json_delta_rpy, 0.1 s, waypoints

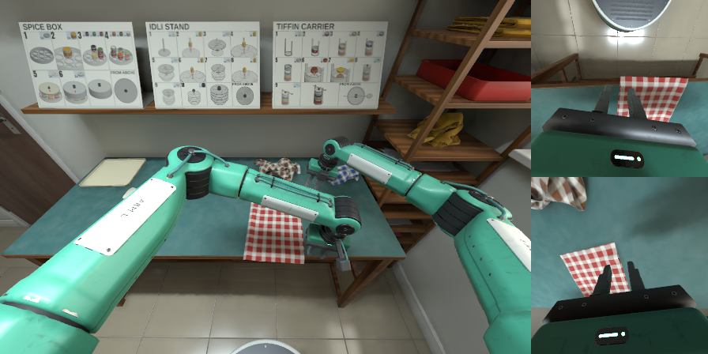R 713 -200 897, 5 25 -97, -16 -95 -26, 30. L 419 -162 889, 3 13 -99, 17 98 13, 30. Base. Head 0 42. Camera 140 -2 1467, 74 0 -67, 0 -100 0

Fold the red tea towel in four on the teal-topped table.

{"right": {"position": {"x": -30.0, "y": 10.0, "z": 0.0}, "rotation": {"roll": -2.3, "pitch": -3.4, "yaw": -9.0}, "grip": 0.32}, "left": {"position": {"x": 0.0, "y": 20.0, "z": 0.0}, "rotation": {"roll": 0.6, "pitch": -5.2, "yaw": -10.1}, "grip": 0.30}, "base": {"forward": -0.2, "left": 0.0, "turn_left": 0.0}, "head": {"pan": -0.5, "tilt": -0.1}}
